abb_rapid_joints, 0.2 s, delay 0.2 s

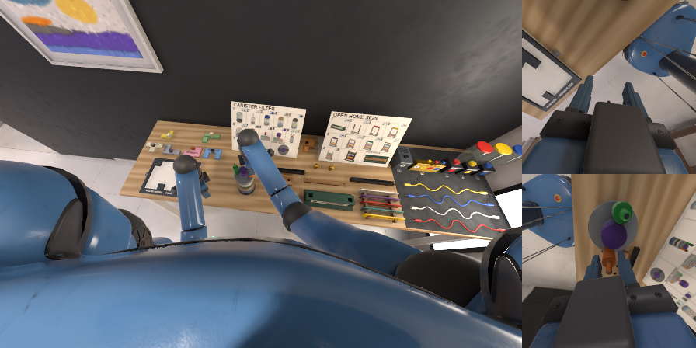R joints -39 27 79 0 -106 -72, 483 106 226, 0 0 -100, 93 36 0, 32. L joints 18 -8 120 0 -112 -69, 362 306 201, 0 0 -100, -78 -62 0, 56. Torso joints 791. Base. Camera 93 8 947, 46 6 -89, 13 -99 0
T_ROB_R: MoveAbsJ [-38.5,27.2,78.6,0.1,-105.6,-72.3], vmax, fine, tool0;
T_ROB_R: g_MoveTo 31.5;
T_ROB_L: MoveAbsJ [17.7,-7.7,119.6,0.1,-111.9,-69.3], vmax, fine, tool0;
T_ROB_L: g_MoveTo 55.7;
Set_torso [790.9];
Set_base [0.0,0.0,0.0];

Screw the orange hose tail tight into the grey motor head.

T_ROB_R: MoveAbsJ [-38.5,27.3,78.3,0.2,-105.6,-127.4], vmax, fine, tool0;
Set_base [0.0,0.1,0.0];
